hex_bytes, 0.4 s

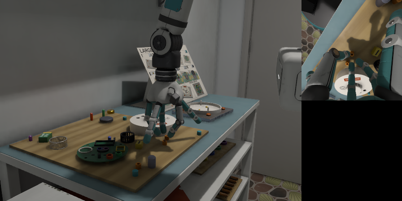R 43 275 762, 0 100 0, -72 0 69, 23, tips 0 -20 147, 113 -37 129, 11 16 147, -12 16 147, -113 -37 129. Base. Camera 326, 0 23 97, 100 0 0

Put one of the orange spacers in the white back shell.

8158048D4800800800DA0800800800800800800800800800800800800800800800800800800
